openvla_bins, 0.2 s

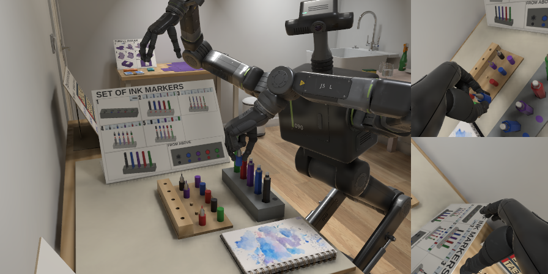R -136 -261 1171, 2 94 35, -81 21 -54, 96, tips 15 -12 123, 21 106 124, 4 106 125, -13 107 122, -28 104 102. L 88 50 939, 1 94 35, 100 1 -7, 4, tips 15 -34 124, 15 -61 125, 6 -45 63, -10 -43 56, -22 -42 51. Base. Camera 536, -2 -94 -35

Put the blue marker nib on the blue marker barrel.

128 128 128 128 128 128 255 128 128 128 128 128 128 128 128 128 128 128 128 128 128 128 148 120 127 128 105 119 1 128 128 128 128 128 128 128 128 128 128 128 128 128 128 128 128 128 128
